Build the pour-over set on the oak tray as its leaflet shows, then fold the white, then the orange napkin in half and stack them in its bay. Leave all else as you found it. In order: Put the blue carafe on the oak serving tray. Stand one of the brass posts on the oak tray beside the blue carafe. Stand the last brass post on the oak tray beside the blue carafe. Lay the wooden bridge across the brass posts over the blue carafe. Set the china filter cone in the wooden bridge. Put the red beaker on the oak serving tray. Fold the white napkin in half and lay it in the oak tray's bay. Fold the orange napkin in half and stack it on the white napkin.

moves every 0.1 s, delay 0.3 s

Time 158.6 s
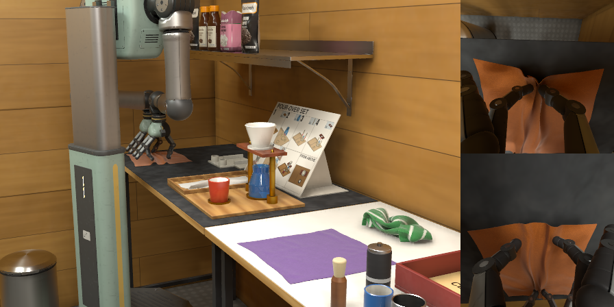C511 R425626856499600504407501463049t500465645i523602629m500532647r477603629e453562769 L409628905499600504593499536007t500511644i523399630m500486646r477403634e352560841

R502503500t500509499i500499501m500489498r500499501
R502503500t500501501i500501499m500501501r500502499
R502504500t500503500i500500501m500496500r500501500
R501503500t500498501i500502499m500506502r500501499
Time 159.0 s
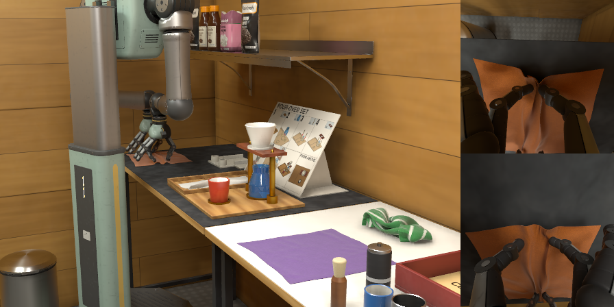C511 R425628857499600504407501463041t500469644i523602629m500528646r477601630e454562769 L409628905499600504593499536007t500511644i523399630m500486646r477403634e352560841

R500502500
R500502500m500505500
Rm500505501
Rm500505501r500503498
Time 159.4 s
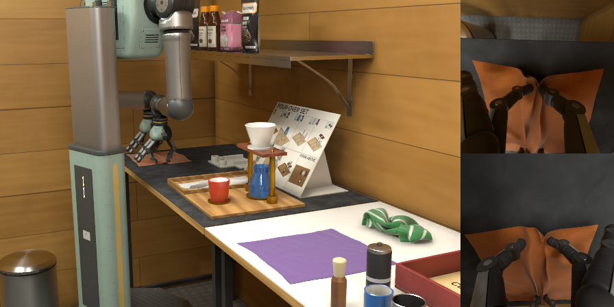C511 R426629857499600504407501463035t500471645i523603629m500524646r477602630e454562770 L409628905499600504593499536007t500511644i523399630m500486646r477403634e352560841

Rm500505501
Rt500498500m500506501r500504496
Rt500501500m500502501r500502498
Rt500505500m500497501
